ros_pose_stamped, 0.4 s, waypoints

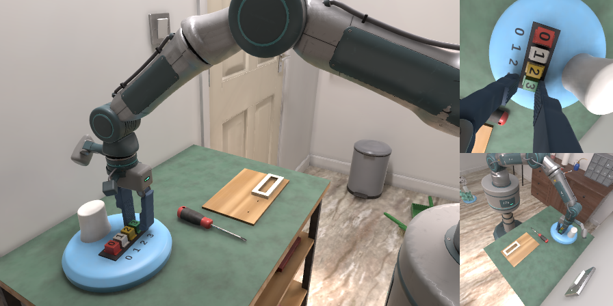R 664 295 64, -1 -1 -100, 91 41 -1, 32. Base. Camera 29 568 551, 67 -61 -43, -67 -74 1
pose: {position: {x: 0.6640, y: 0.2952, z: 0.0639}, orientation: {x: -0.543, y: -0.840, z: 0.005, w: 0.001}}
gripper: {position: 0.0318}
base: {forward: 0.0000, left: 0.0000, turn_left: 0.000}

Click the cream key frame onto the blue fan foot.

pose: {position: {x: 0.6642, y: 0.2815, z: 0.1036}, orientation: {x: -0.543, y: -0.840, z: 0.002, w: 0.000}}
